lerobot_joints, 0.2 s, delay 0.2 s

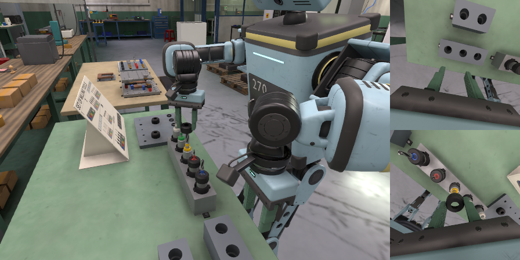R joints 97 13 -81 100 -93 99 -150, 400 2 1059, 1 0 -100, 83 -56 0, 41. L joints 131 76 -119 116 -84 87 -142, 378 401 1058, 0 0 -100, -1 -100 0, 46. Torso joints 500. Base. Camera 592 655 1413, -28 -83 -48, -95 32 1
{"right_j1.pos": 97.4, "right_j2.pos": 13.3, "right_j3.pos": -81.0, "right_j4.pos": 100.3, "right_j5.pos": -93.2, "right_j6.pos": 98.5, "right_j7.pos": -149.6, "right_grip.pos": 37, "left_j1.pos": 130.8, "left_j2.pos": 76.0, "left_j3.pos": -118.8, "left_j4.pos": 116.4, "left_j5.pos": -84.2, "left_j6.pos": 86.6, "left_j7.pos": -142.1, "left_grip.pos": 42, "t1.pos": 500.2, "forward.pos": 0.0, "left.pos": 0.0, "turn_left.pos": 0.0}

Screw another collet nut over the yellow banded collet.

{"right_j1.pos": 94.7, "right_j2.pos": 13.7, "right_j3.pos": -83.3, "right_j4.pos": 100.5, "right_j5.pos": -95.7, "right_j6.pos": 96.0, "right_j7.pos": -156.6, "right_grip.pos": 1, "left_j1.pos": 130.8, "left_j2.pos": 76.0, "left_j3.pos": -118.8, "left_j4.pos": 116.4, "left_j5.pos": -84.2, "left_j6.pos": 86.6, "left_j7.pos": -142.1, "left_grip.pos": 42, "t1.pos": 500.2, "forward.pos": -0.1, "left.pos": 0.1, "turn_left.pos": 0.0}
